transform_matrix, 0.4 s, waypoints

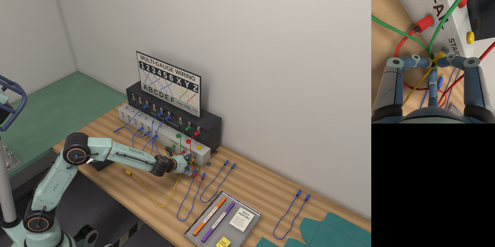R 623 -309 41, 79 -1 -62, 30 -87 40, 17, tips 0 -16 133, 15 9 133, -15 9 132. Base. Camera -168 -976 1186, 58 50 -65, 64 -77 -3
matrix: 0.536 0.302 0.788 0.623 0.501 -0.865 -0.010 -0.309 0.679 0.400 -0.615 0.041; gripper: 0.017; thumb: 0.000 -0.016 0.133; index: 0.015 0.009 0.133; middle: -0.015 0.009 0.132
base: 0.000 0.000 0.000

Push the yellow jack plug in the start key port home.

matrix: 0.539 0.298 0.788 0.623 0.498 -0.867 -0.013 -0.308 0.679 0.399 -0.616 0.042; gripper: 0.010; thumb: 0.000 -0.009 0.133; index: 0.016 0.009 0.132; middle: -0.009 0.005 0.132
